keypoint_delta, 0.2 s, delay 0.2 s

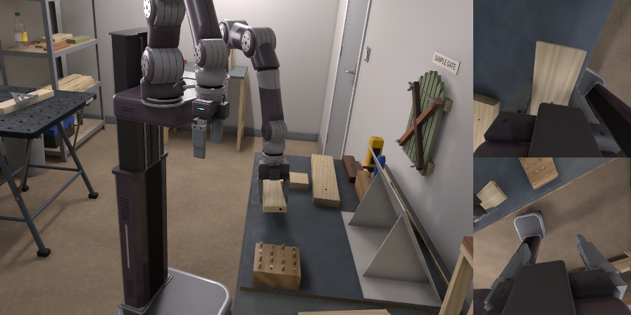R -48 381 923, 0 100 0, -34 0 -94, 94. L 154 637 1127, 7 99 -11, -100 7 1, 70. Base. Camera 1572, 2 41 91, 100 -6 0

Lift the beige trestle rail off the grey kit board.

R500500501 L487459545546471397522447404 B500500500
